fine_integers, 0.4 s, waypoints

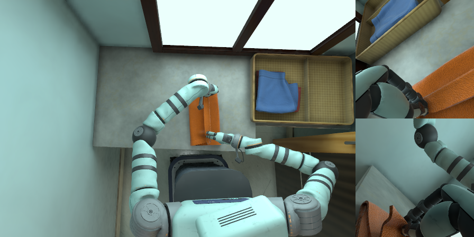R 330 -11 801, 22 56 -80, 30 74 60, 0, tips 12 31 105, 18 43 106, 4 44 106. L 519 -13 802, -6 21 -97, -26 94 22, 0, tips 13 -32 105, 18 -37 104, 4 -41 105. Base. Camera 280 139 1989, 11 -1 -99, -5 -100 0
32999,-1145,80131,5536,28196,9421,5,1246,3071,10470,1815,4281,10574,424,4391,10640,51940,-1288,80205,4194,-30596,-3456,0,1339,-3249,10475,1755,-3703,10369,395,-4116,10496,0,0,0

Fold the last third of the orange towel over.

32996,-1204,79945,5548,28204,9430,0,1736,6588,8524,1454,1793,9178,419,2981,9811,51926,-1290,80103,4198,-30621,-3442,0,1729,-6756,8478,1511,-1943,9335,414,-2942,9815,-5,45,1
